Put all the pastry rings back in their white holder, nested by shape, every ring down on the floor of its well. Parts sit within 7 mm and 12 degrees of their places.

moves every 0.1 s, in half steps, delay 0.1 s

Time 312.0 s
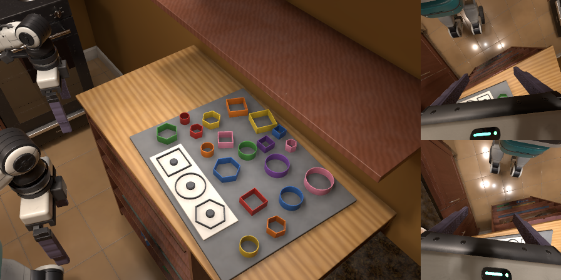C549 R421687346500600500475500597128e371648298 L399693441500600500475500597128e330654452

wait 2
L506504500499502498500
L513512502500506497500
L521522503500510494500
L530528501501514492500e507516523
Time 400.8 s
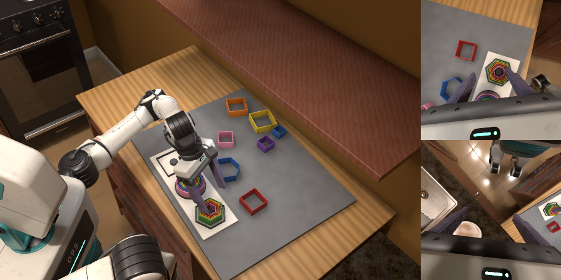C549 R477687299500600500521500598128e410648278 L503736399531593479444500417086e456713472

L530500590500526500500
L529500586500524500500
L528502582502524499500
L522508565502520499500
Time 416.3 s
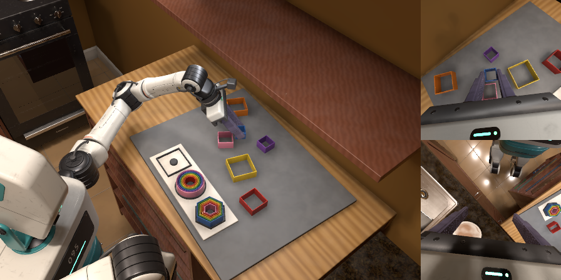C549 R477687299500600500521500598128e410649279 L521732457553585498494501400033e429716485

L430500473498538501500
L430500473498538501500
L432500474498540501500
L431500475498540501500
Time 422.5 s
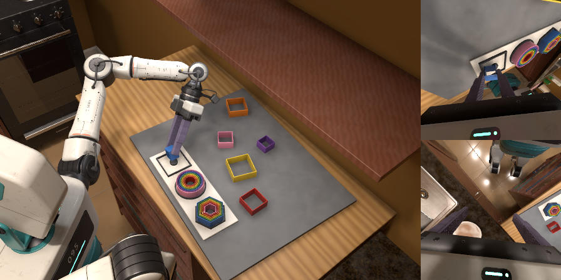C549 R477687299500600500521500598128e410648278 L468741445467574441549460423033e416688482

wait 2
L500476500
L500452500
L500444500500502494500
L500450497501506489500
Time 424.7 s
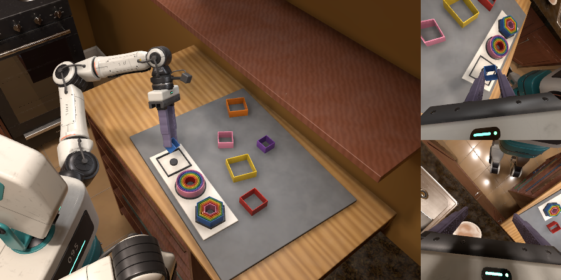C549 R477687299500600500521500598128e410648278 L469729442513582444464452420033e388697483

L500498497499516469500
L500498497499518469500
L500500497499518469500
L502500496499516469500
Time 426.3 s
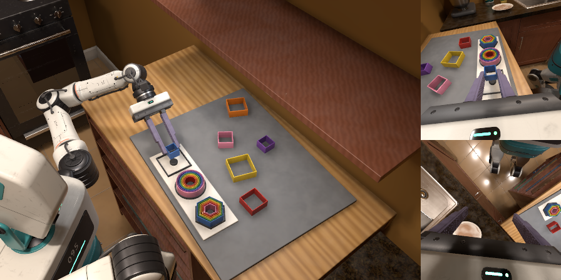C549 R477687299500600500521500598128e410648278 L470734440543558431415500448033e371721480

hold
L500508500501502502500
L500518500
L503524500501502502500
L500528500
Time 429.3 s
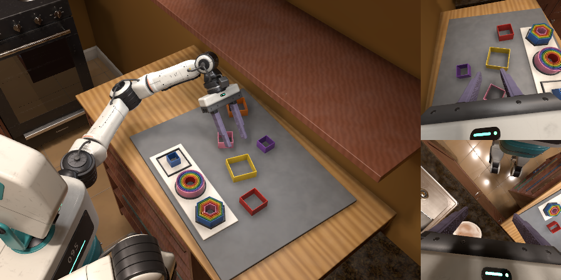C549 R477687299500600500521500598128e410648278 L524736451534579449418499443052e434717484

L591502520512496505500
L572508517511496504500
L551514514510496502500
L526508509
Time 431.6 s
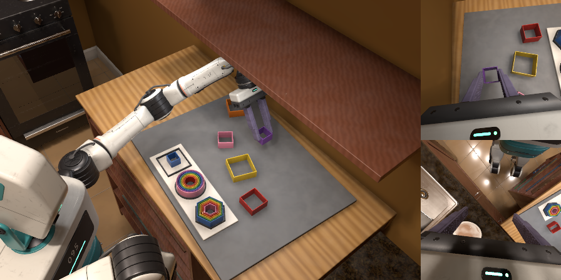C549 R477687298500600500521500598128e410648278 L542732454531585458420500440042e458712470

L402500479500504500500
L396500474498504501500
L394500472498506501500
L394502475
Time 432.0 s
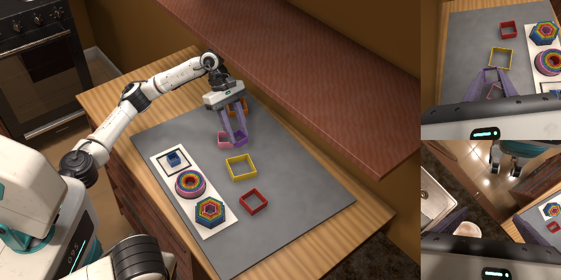C549 R477687299500600500521500598128e410648278 L517732449531585458418501443042e434716484

L395500477498506501500
L394498475
L396500474497506503500
L396500474e416502506
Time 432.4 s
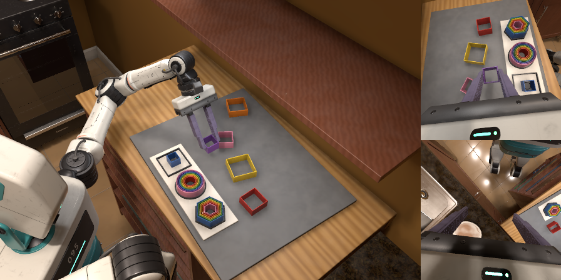C549 R477687299500600500521500598128e410648278 L494732444529585457416501445042e413715488

L400500475498504501500
L407500477498506501500
L426504482
L447506488
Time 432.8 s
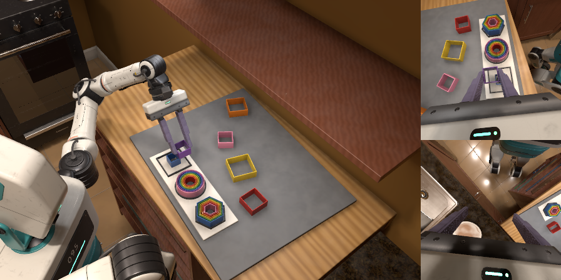C549 R477687299500600500521500598128e410648278 L475732439528585456415501447042e396717488

L472504492
hold
L500500500
hold
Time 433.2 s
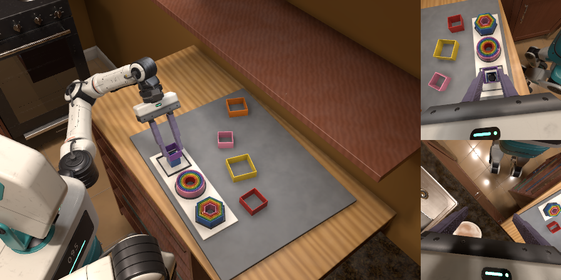C549 R477687299500600500521500598128e410648278 L471733438527585455415500448042e393717487

L500502500
L500508503501502502500
L500516503
L500524503
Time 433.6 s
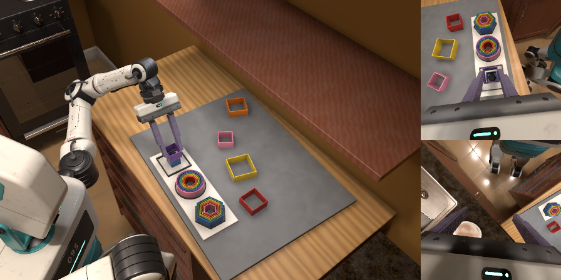C549 R477687299500600500521500598128e410648278 L471735438526586456414500448042e392717487

L498528501
L500532500
L500534500502500499509e485508497
L500524500e493508498
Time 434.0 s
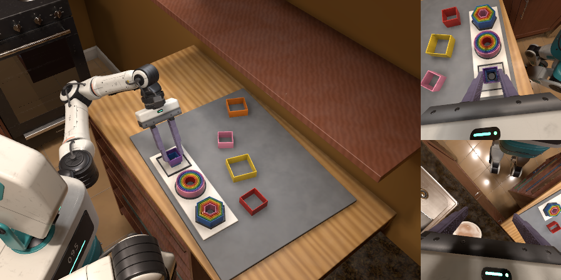C549 R477687299500600500521500598128e410648278 L471742438527586456414500449042e389718486

L500510500500500500500
hold
hold
hold
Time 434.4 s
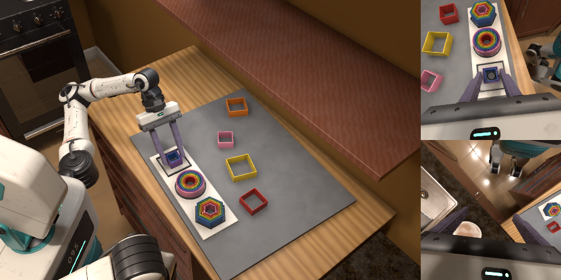C549 R477687299500600500521500598128e410648278 L471743438527586456414500449051e388719486

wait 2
L500474500
L503450500500500500510
L518464508501506502500
L534490518504512502500
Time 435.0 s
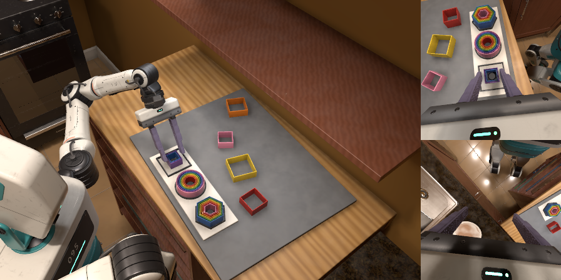C549 R477687299500600500521500598128e410648279 L471736439526586456414500449051e394717487

L555500530507520502500
L568500536507526502500
L576502540507528502500
L579502543510526502500
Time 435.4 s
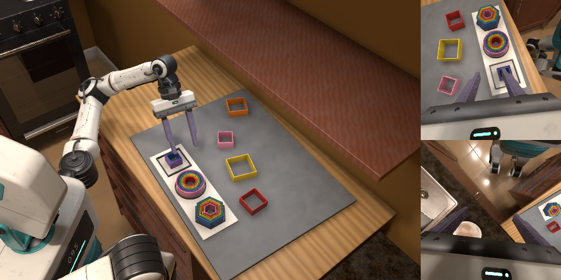C549 R477687299500600500521500598128e410648279 L484736446517588456407500464061e413716488

L579500543511526501500
L576500540510528499500
Re500498500 L561502532508522501500e581494475
Re498498501 L546502523506516500500e551480480
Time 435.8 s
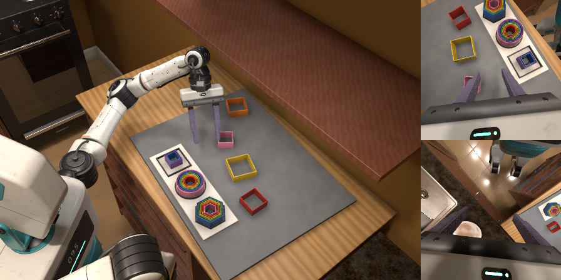C549 R477687299500600500521500598128e410648278 L499736454508591458402501482061e431716485

L537500521506512500500e533470483
L535502522507512499500e533470483
L537508521507512499500e534474481
L531512518504510499500e528484484
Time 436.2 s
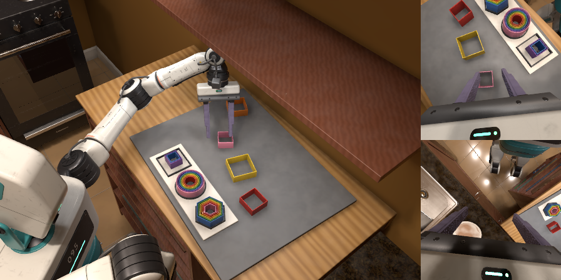C549 R477687299500600500521500598128e410648279 L509737459502592462400500495061e443709479

L518508511503506500500e512492490
L505504503
hold
hold
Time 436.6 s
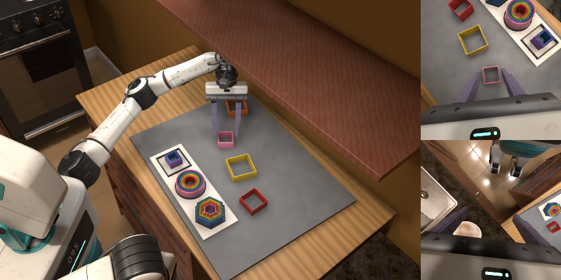C549 R477687299500600500521500598128e410648279 L513738461500593463400499499061e445708478

L500526500
L500550500499500498487
L500540500
L500514500
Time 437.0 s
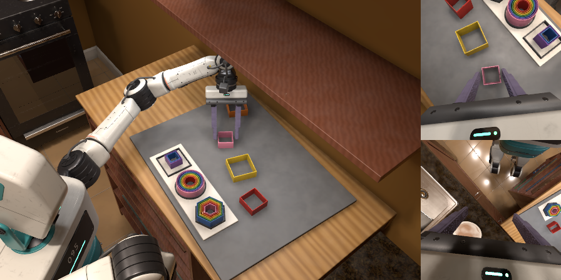C549 R477687299500600500521500598128e410648279 L513745461500593463400500499061e443711480

hold
L500500500
hold
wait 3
L500476500
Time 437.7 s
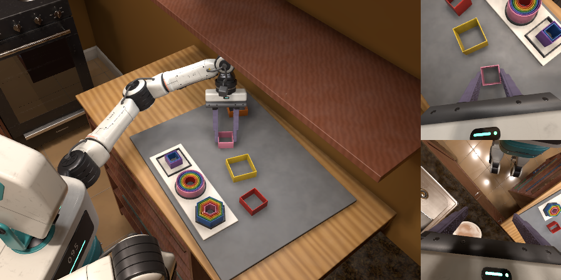C549 R477687299500600500521500598128e410648279 L513746461501593463400500499050e443711480

L499452498
L488438492500496500500e502478496
L473442487501490502500e478474505
L451464476500482500500e456500522
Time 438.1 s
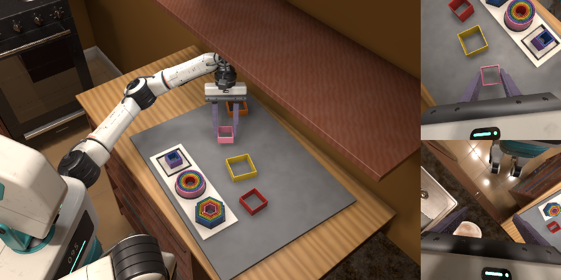C549 R477687299500600500521500598128e410648279 L511735460502593463400500496050e442706479

L433488465500476500500e438532532
L424500460500472500500
L420502456498470501500
L417500455498470501500
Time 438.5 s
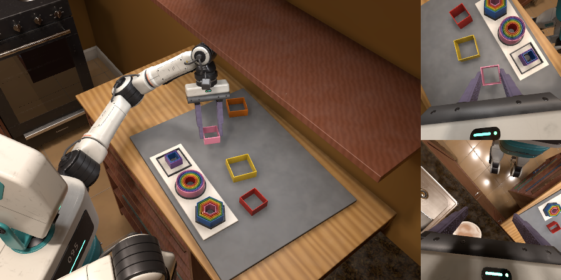C549 R477687299500600500521500598128e410648279 L498732453508593465402501480050e432712485

L417500455498472501500
L421500457498472501500
L426502460497474503500
L440504470497480503500
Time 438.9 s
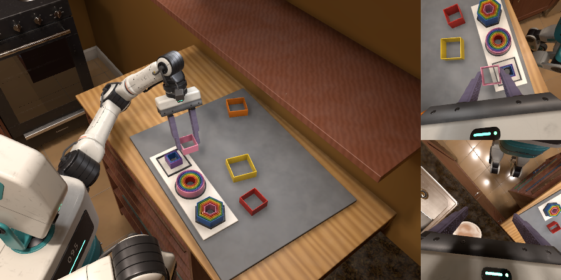C549 R477687299500600500521500598128e410648279 L478733442517593468410501456050e418724488

L458506478498486501500
L478504490500492503500
L493502498
hold
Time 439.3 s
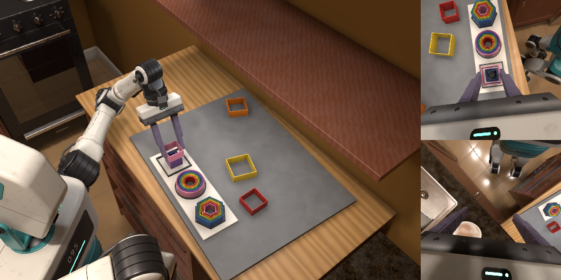C549 R477687299500600500521500598128e410648279 L471734439520593469415500448050e415726488

hold
L500508497499502498500
L500518497
L500524500
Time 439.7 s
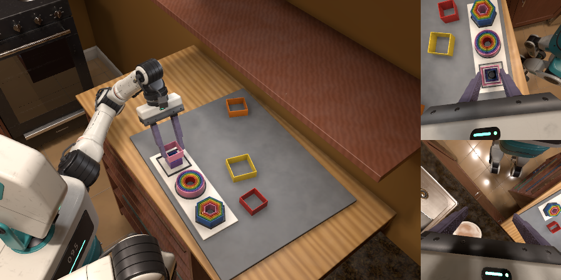C549 R477687299500600500521500598128e410648279 L471734438519593468414500448050e415726488

L500528500e474504501
L500532500e467504502
L500534500500500500509e464504502
L500522500
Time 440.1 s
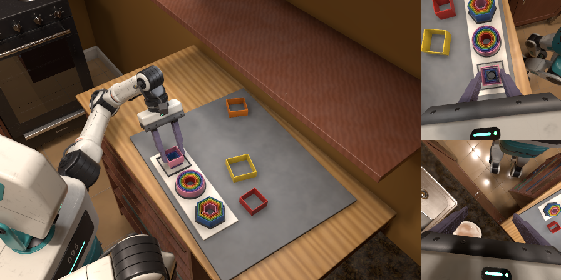C549 R477687298500600500521500598128e410648279 L471741438519593468414500448050e409728488

L501510502
hold
hold
hold
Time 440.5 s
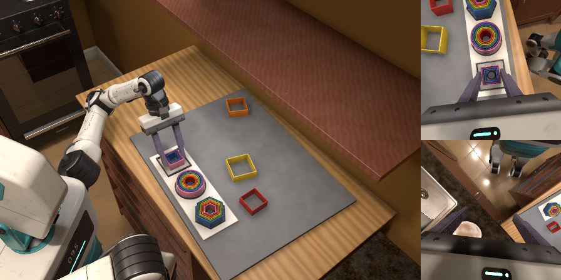C549 R477687299500600500521500598128e410648279 L471744439519593468414500449059e406728488

hold
hold
L500472500
L502450499500500500510
L516462488
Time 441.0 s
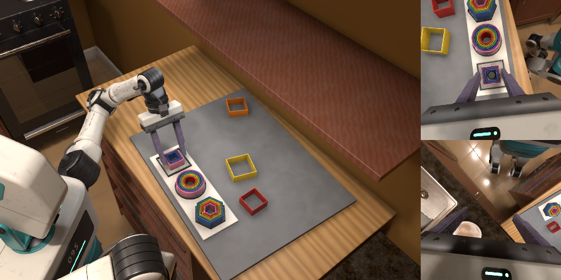C549 R477687299500600500521500598128e410648279 L471740439520593468414500449059e408727488

L536486477500498500500
L557498465
L571500454500496500500
L579500451
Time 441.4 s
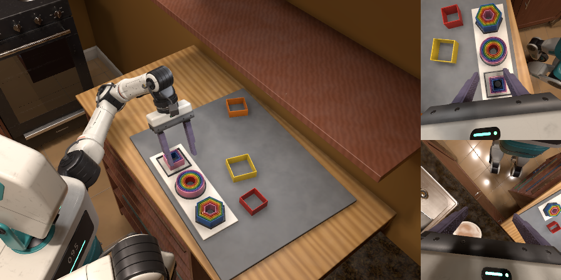C549 R477687299500600500521500598128e410648279 L483736431519593469415500447069e421719487

L582500451500496500500
L582500451
L580500449500496497500
L580500449e562466471
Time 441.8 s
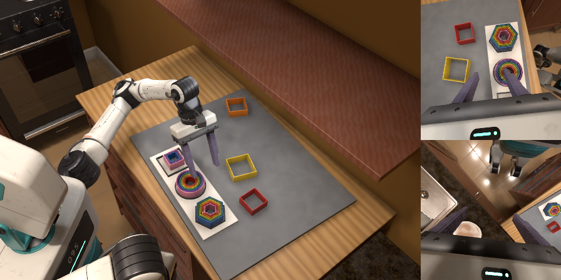C549 R477687299500600500521500598128e410648279 L500736420520593469416500445069e438712482

L583500449499496498500e562464465
L583498449e567474458
L582500451500496497500e566480454
L579498451500496497500e557478453
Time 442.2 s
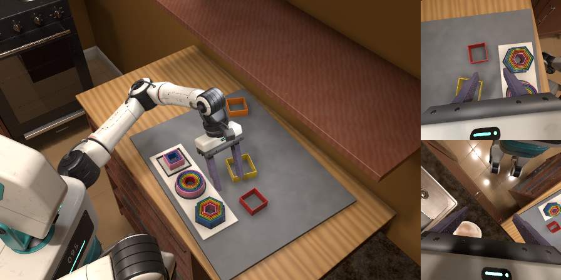C549 R477687299500600500521500598128e410648279 L516736410520593469417499444069e449706476

L573500456
L559506465499498498500
L543514476
L522510489500498497500
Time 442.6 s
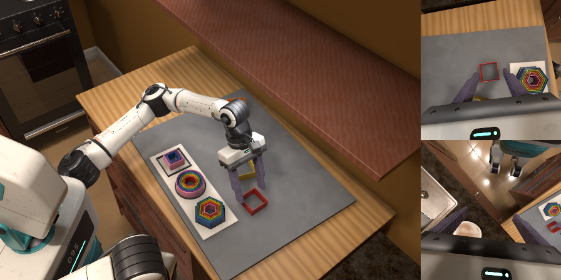C549 R477687298500600500521500598128e410648279 L530738401520593470418499442069e461703465

hold
hold
hold
hold
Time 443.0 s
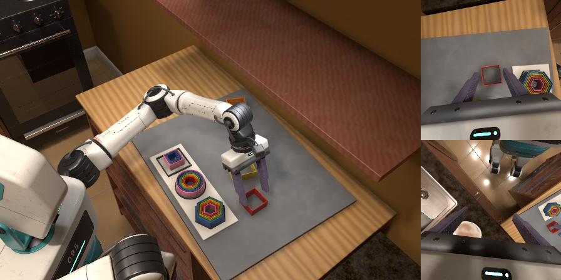C549 R477687299500600500521500598128e410648279 L532738400522593470419500442069e462703464

hold
L500526500
L500548500500500500487
L500540503
L500516500
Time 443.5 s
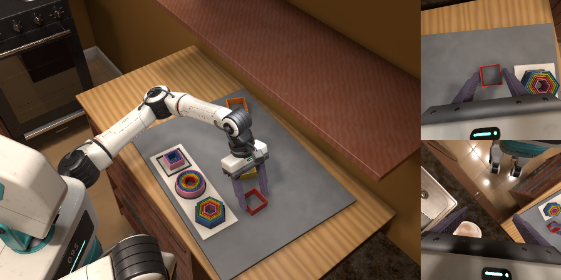C549 R477687299500600500521500598128e410648279 L532745400522593470419500442069e462706465

hold
L500500500
hold
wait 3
L500476500
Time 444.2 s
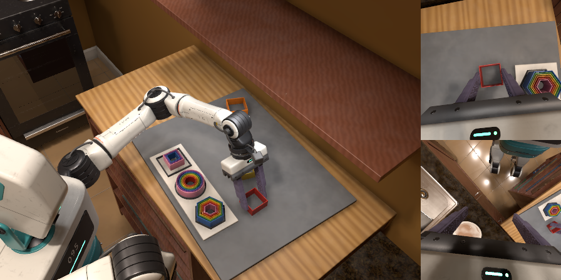C549 R477687299500600500521500598128e410648279 L532746400522593470419500442058e461706465

L498450501
L487438506
L472442516
L451464532500502500500
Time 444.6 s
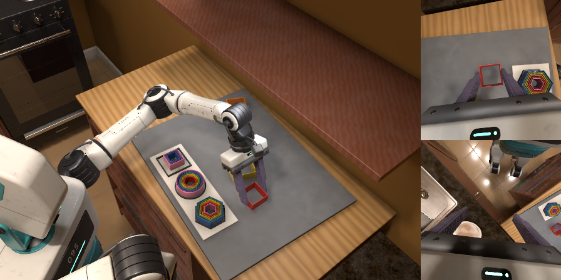C549 R477687298500600500521500598128e410648279 L530735401522593470419500442058e461702465

L432488543
L422500551498504501500
L420500551
L417502551501504502500
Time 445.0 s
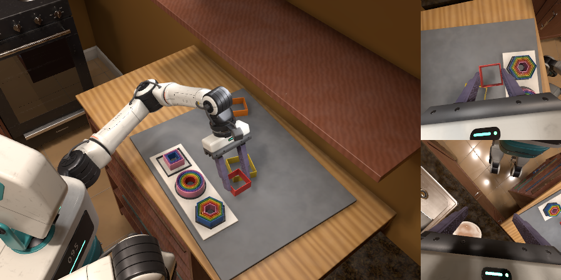C549 R477687299500600500521500598128e410648279 L515732411522593469418500443058e448707476

L415502552501504502500
L415502552
L415500552500504503500
L415500552
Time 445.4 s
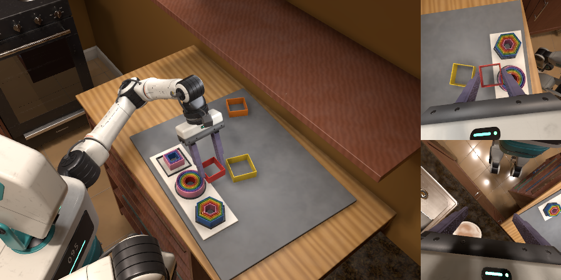C549 R477687299500600500521500598128e410648279 L499733421521593469417501445058e437711483

L417500553501504502500
L420500551501504502500
L426500546500504503500e444536509
L441504535e459534504
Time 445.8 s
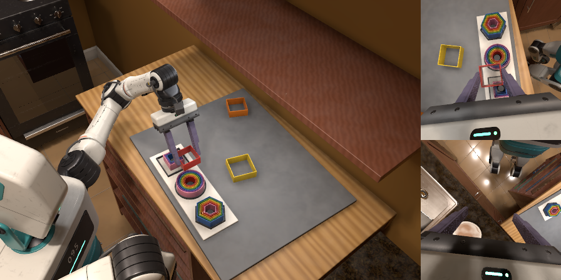C549 R477687299500600500521500598128e410648279 L479732434520593469415501447058e418721488

L458508525
L478506514501502502500
hold
hold
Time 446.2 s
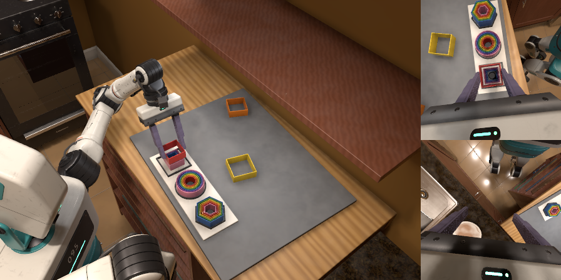C549 R477687299500600500521500598128e410648279 L471734438520593468415500448058e413724488

hold
hold
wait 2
L501500502
hold
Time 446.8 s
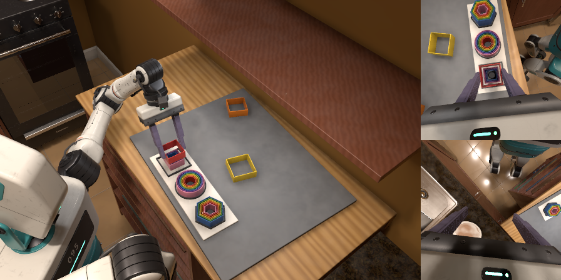C549 R477687299500600500521500598128e410648279 L471734439519593469414500448058e414724488

hold
hold
L500508500499500498500
L499516498
L499524498
